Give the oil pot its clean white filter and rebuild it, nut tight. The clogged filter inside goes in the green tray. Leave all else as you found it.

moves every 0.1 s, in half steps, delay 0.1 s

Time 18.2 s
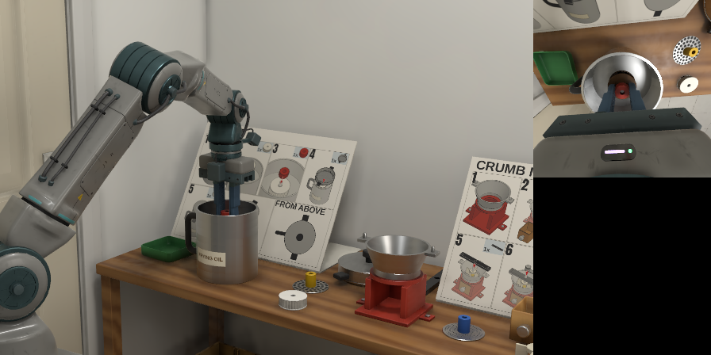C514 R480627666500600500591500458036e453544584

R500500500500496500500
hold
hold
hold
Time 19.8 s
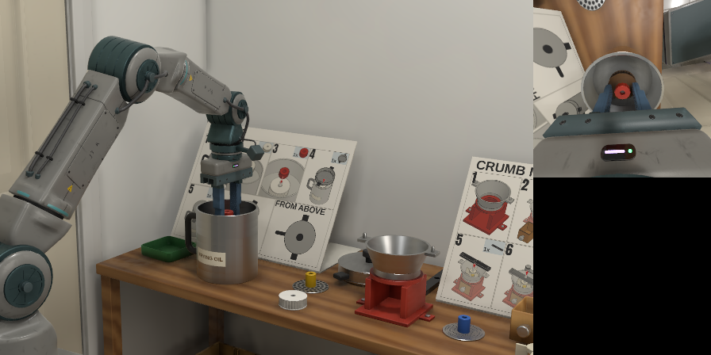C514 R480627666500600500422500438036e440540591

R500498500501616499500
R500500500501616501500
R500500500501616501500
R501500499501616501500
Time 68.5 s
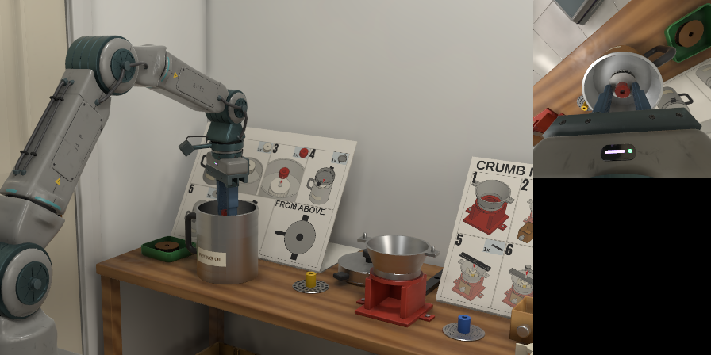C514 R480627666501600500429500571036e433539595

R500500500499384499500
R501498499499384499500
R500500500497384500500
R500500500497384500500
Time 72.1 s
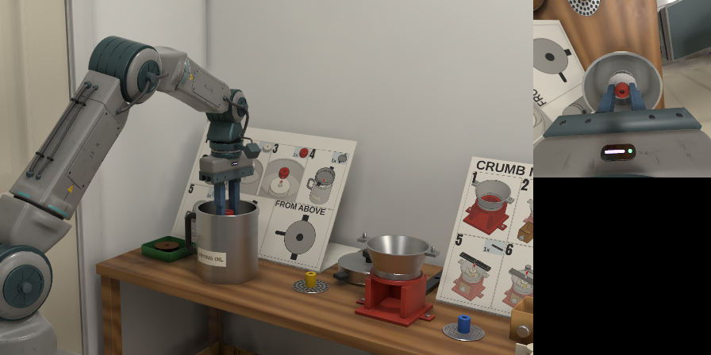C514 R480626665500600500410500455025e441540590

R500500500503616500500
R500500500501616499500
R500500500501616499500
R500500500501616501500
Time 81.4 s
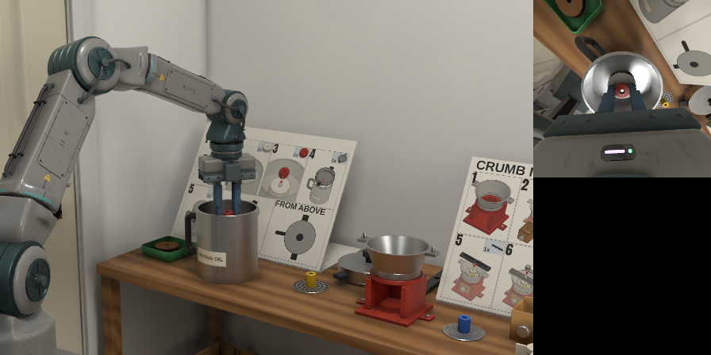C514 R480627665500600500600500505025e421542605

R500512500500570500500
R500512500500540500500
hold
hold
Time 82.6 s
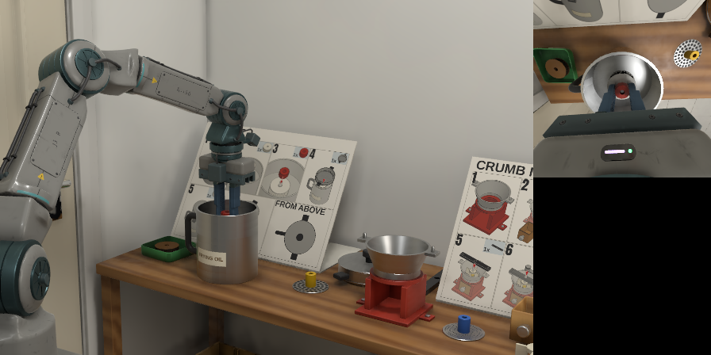C514 R480627666500600501584500447023e417544608

R500508500499528501500
R500508500500512500500
hold
hold
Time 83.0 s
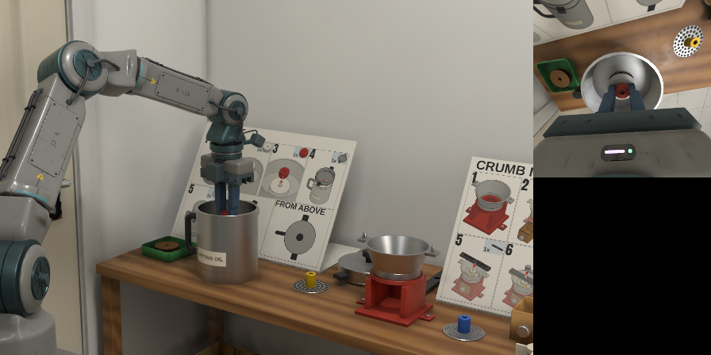C514 R480627666500600500575500434023e416544608

R499506499
R500502497499502501519
hold
R500500500500500500500
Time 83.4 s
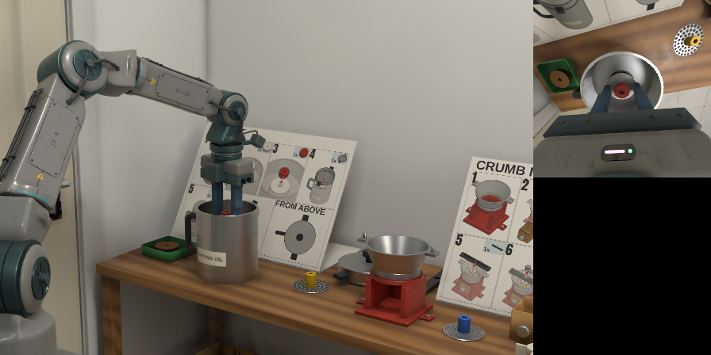C514 R480627665500600500574500433042e416544608

hold
R500496500
R500480500
R500458500
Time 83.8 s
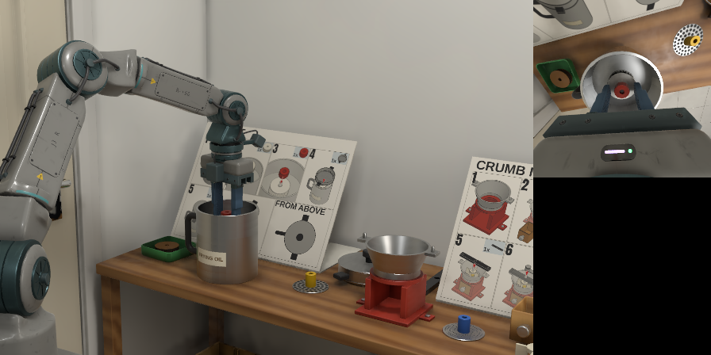C514 R480626665500600500575500433042e416544608

R500428500
R504408498503500500514
R518416495516500503500
R535440491530498505500
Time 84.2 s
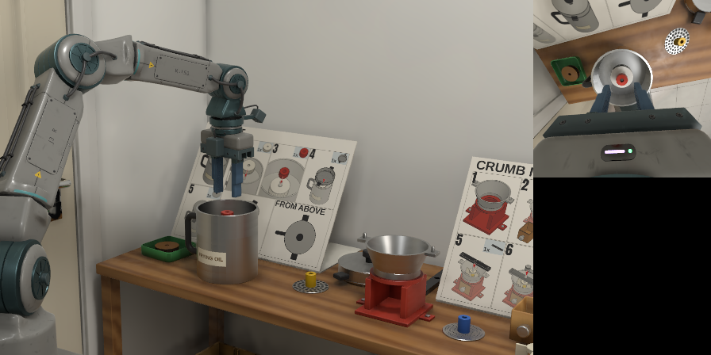C514 R481610665499600504575503433056e417540603

R549476487540496506500
R553502489546496506500
R555520490547496507500
R559528488548498506500
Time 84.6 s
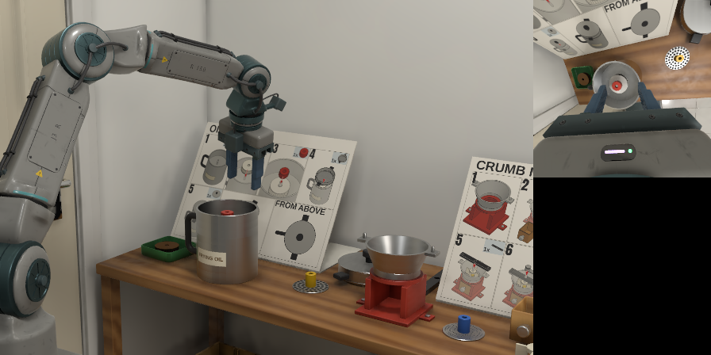C514 R493609663493592538575530442056e424535593

R566534484547502499500
R575538479545506492500
R584542476537514480500
R589546473527522470500
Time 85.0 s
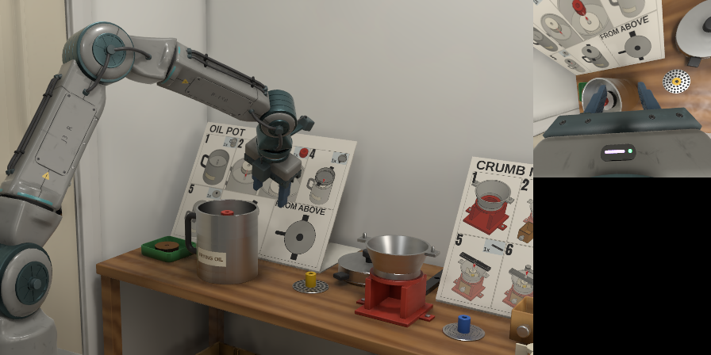C514 R507616660500579561575541448056e434534587

R581542473512526465500
R575538473501528463500
R567534474494530462500
R560532476491532462500
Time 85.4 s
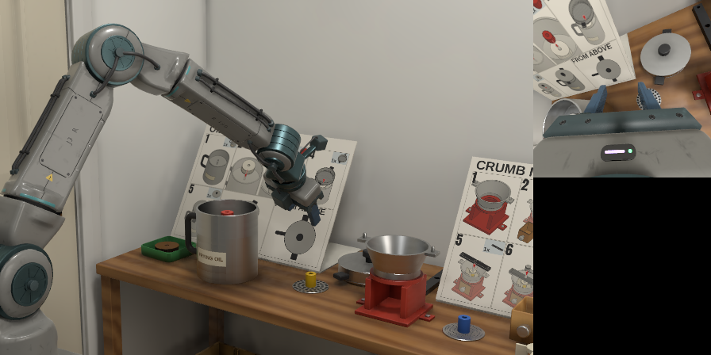C514 R523624654531572562572525435056e436535586

R551532479491528468500
R546534482490526472500e502516528
R540540482492522476500e486530560
R530550487493518481500e474548589
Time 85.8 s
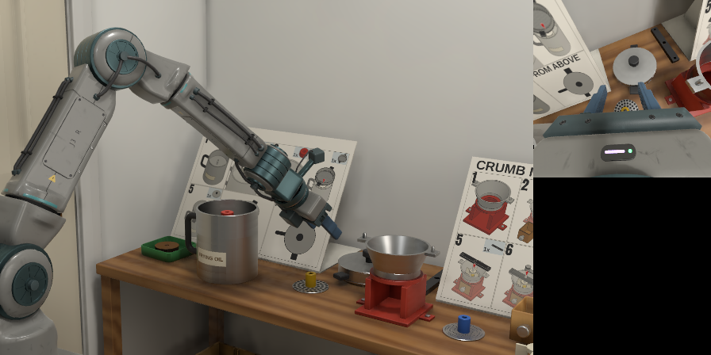C514 R533631650556567550562507422056e435538592

R525548490496514483500e472554591
R515528495497508489500
hold
hold
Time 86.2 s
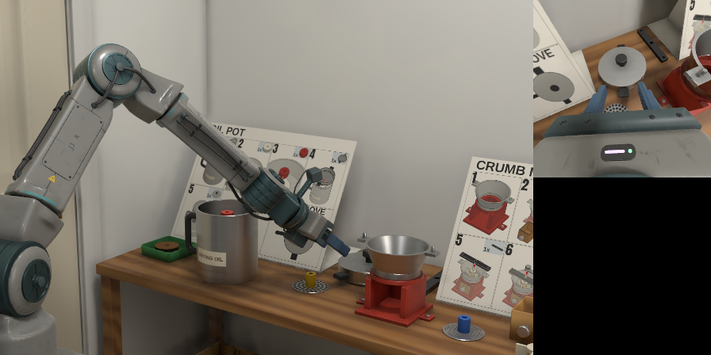C514 R536637649564563544557500418056e432545604

hold
hold
hold
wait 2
R503520503500500500488
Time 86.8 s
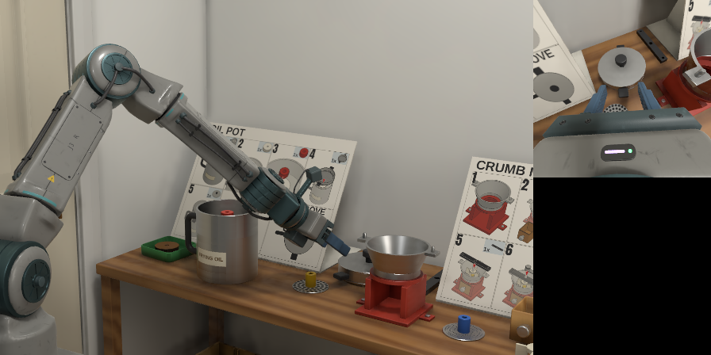C514 R536637649564563544557500418056e432545604

R506542505
R510560509
R512562508500502500500
R512550505
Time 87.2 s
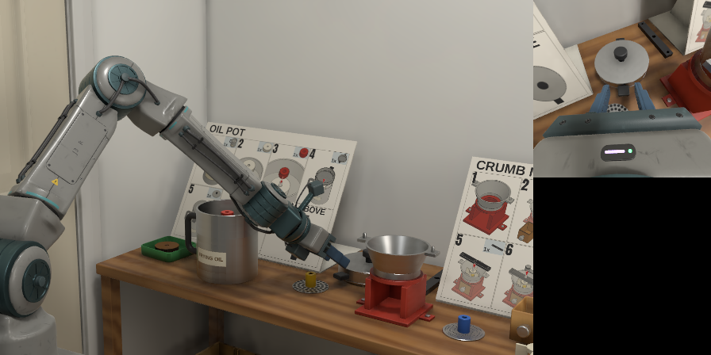C514 R538648650564563544557500418044e434554612

R509536505
R509526505
R507524504
R504514504
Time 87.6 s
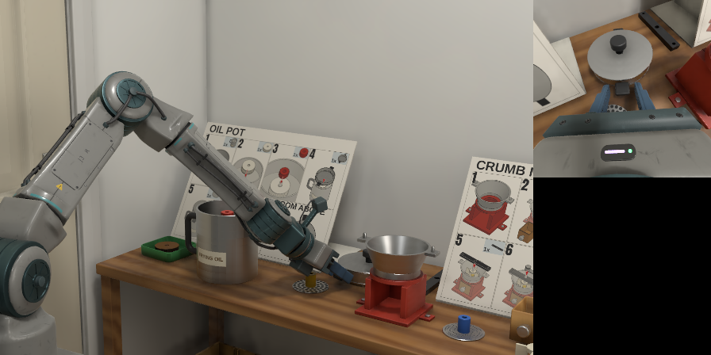C514 R540654651564563544557500418044e436559615

hold
hold
R500500500500500500460
R500500500500500500460
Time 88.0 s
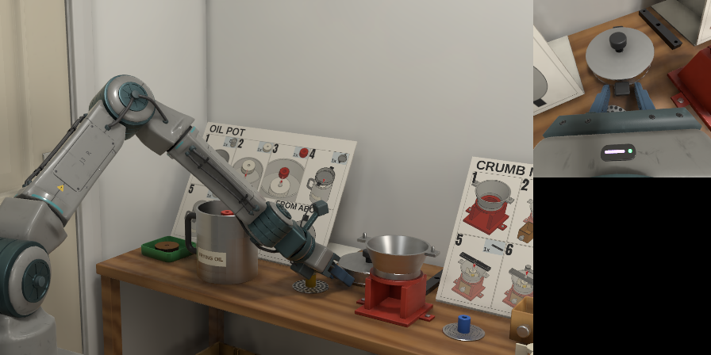C514 R540655651564563544557500418043e436560616

R500500500500500500460
R500498500500500500490
R500498500500500500490
R500500500500500500490
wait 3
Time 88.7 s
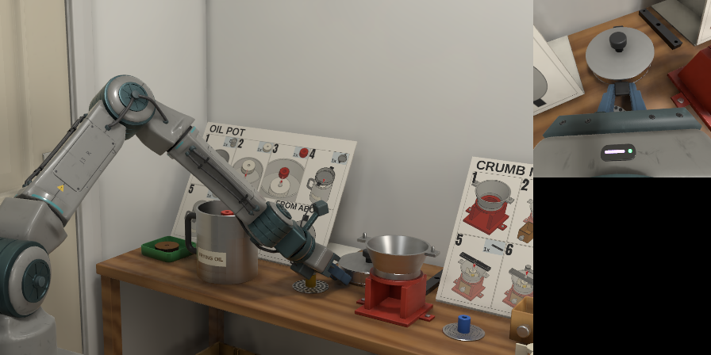C514 R540655651564563544557500418025e436560616

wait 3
R499466499
R497432497
R494402495501502499500
R487398496
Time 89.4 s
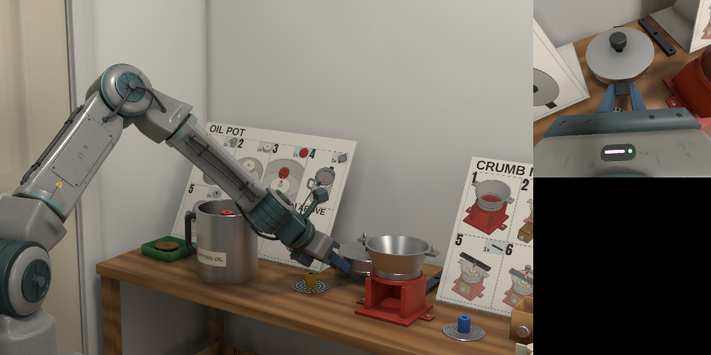C514 R539641651564563543556500417025e435551608

R478396494501504499500
R467398489500508500500
R448408486501512501500
R434420481501516501500
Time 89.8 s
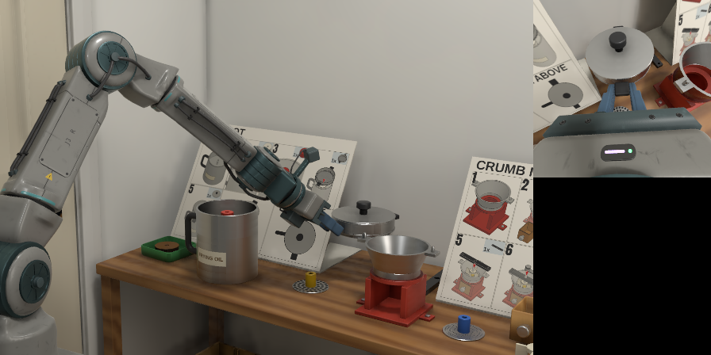C514 R532623649566564540551500414025e429535592

R417442479500518500500
R407460478500520500500
R400476483500516500500
R396482487
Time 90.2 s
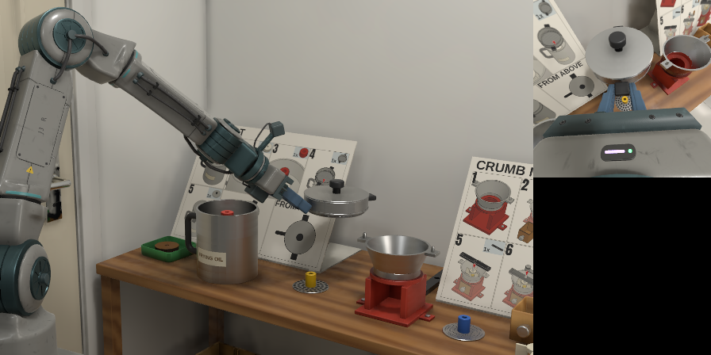C514 R511613644571564531540500408025e410528586

R395484497500494500500
R393482509500480500500
R395480518500466500500
R400480528500454500500
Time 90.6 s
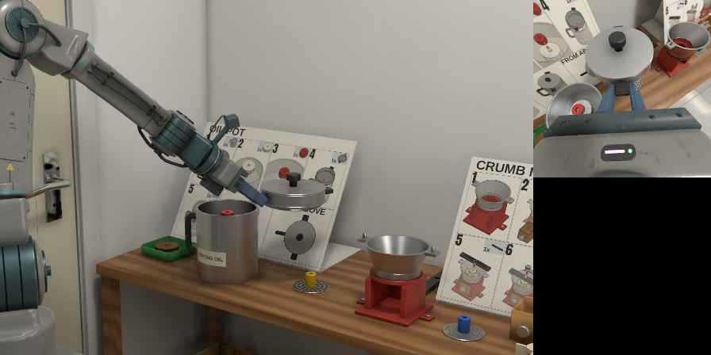C514 R492609645566564539551500414025e396523575

R408482536500446500500
R421484537500446500500
R437484532503454500500
R453486525504464498500
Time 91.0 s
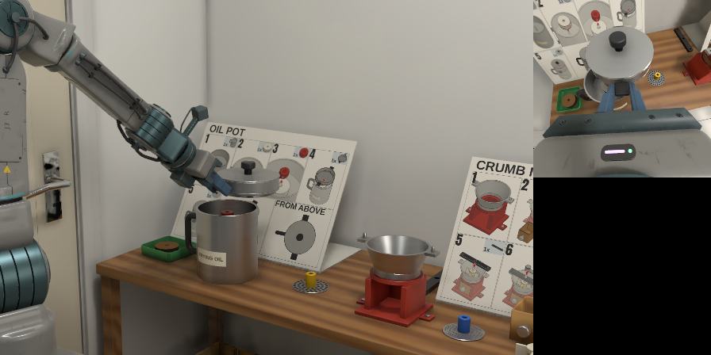C514 R475606651548564560578500437025e400519560

R474490517503478497500
hold
hold
R501498501
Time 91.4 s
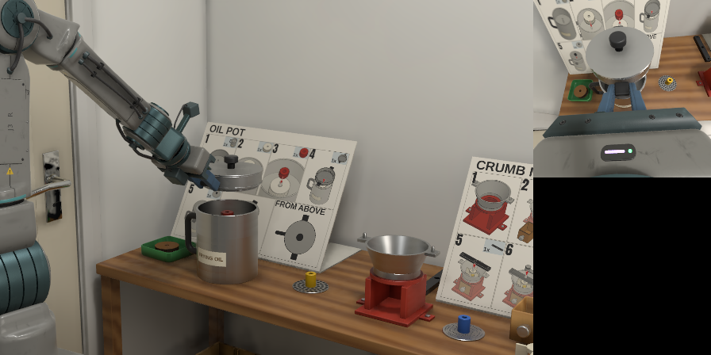C514 R472605653543563565584500445025e401518557

hold
hold
hold
R503496503
hold
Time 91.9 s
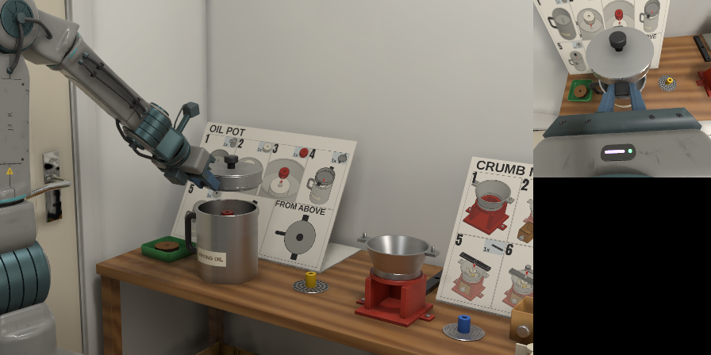C514 R472605653543563565584500445025e401518557

hold
hold
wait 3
R495520493497500503500
R489540488493500505500
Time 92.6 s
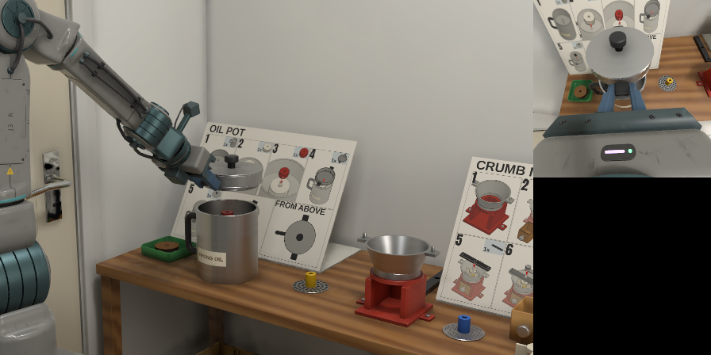C514 R472605653543563565584500445025e401518558

R489544488493500505500
R493534493495500503500
R497528495
R500522497
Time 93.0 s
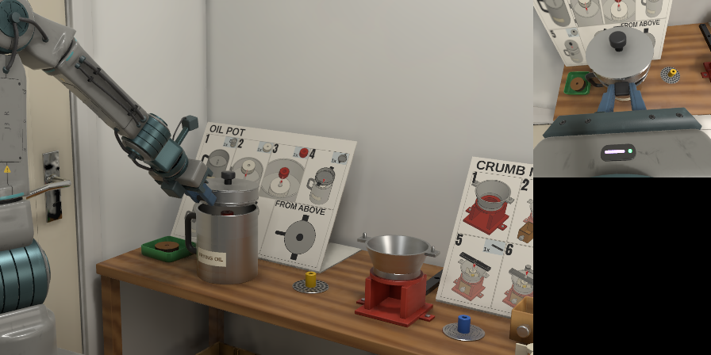C514 R470615650540568561584500445025e396520566

R502510504499500501500
R506498505
R506494505496498502500
R502496507
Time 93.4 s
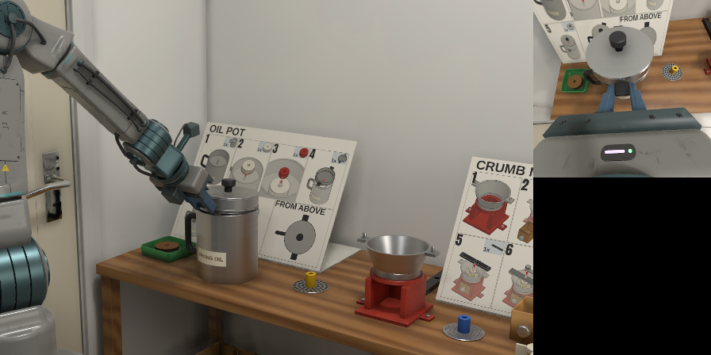C514 R470616651540570560584500445025e397520567

R500502508503498500500e504502504
R500510506508500497500e492506517
R500518503511500494500e474512538
R500516500510500492500e456520552
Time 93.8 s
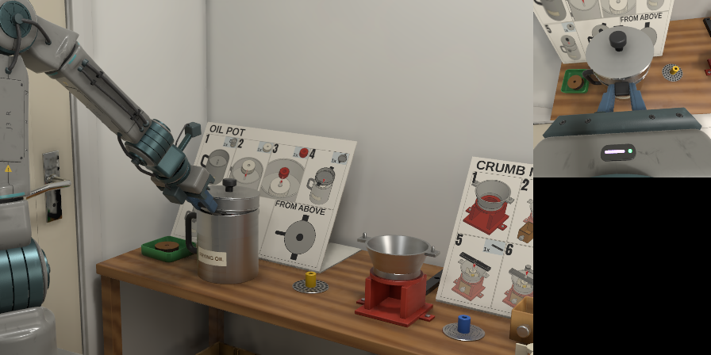C514 R470617651540567562584501445025e395521571

R499512499507500493500
R499508499
R499504499503500500500
hold
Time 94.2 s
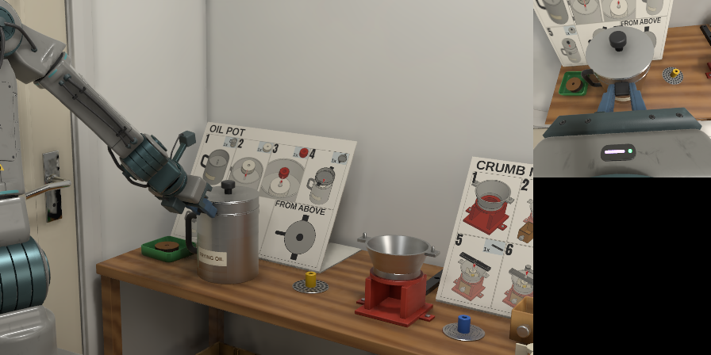C514 R470619651543562565584499445025e389524577

R499504499
hold
R499504499499500501525
hold
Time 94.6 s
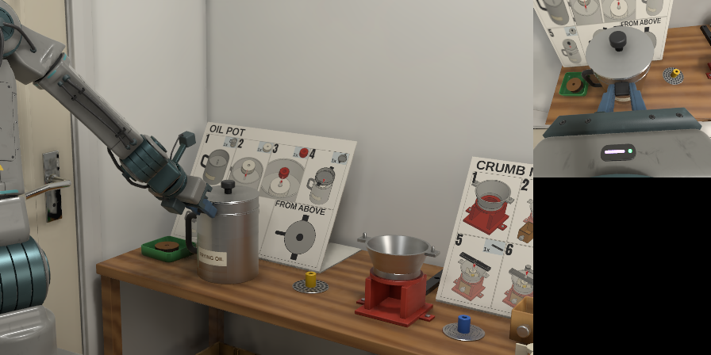C514 R470619651543562566584500445036e389524577

hold
hold
R500498497500500500530
R492484488
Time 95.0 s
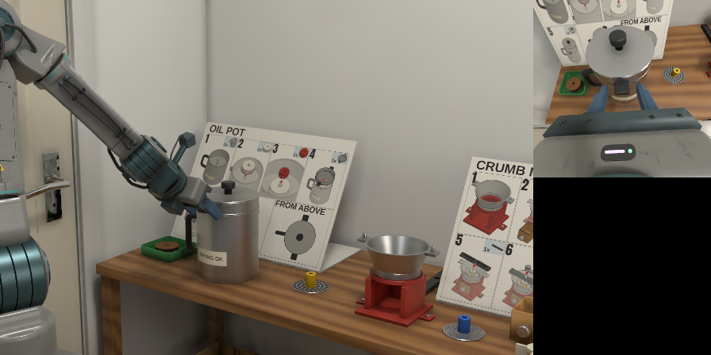C514 R470619651543562566584500445079e389524577

R485472475501500499500
R478466467
R479468470503500500500e487486434
R480468471504500498500e465496455
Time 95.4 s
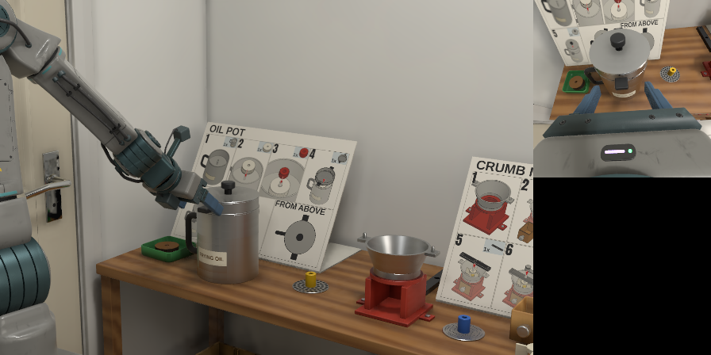C514 R466612645543561567584500446080e389520563

R481466470504500496500e443504470
R480462471504500496500e431510478
R481460470505500497500e431512478
R480460471505500497500
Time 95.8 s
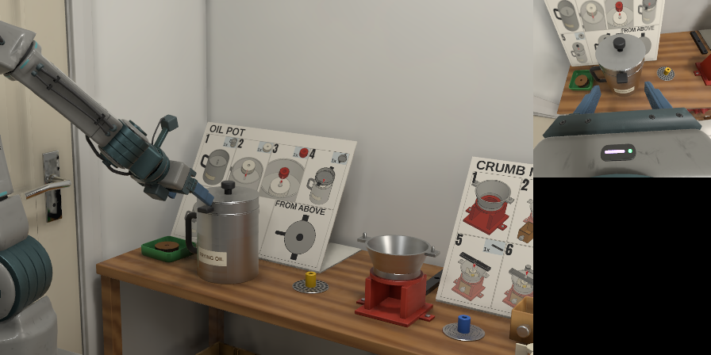C514 R462604639545557569584500446080e376522557

R485474478
hold
hold
hold
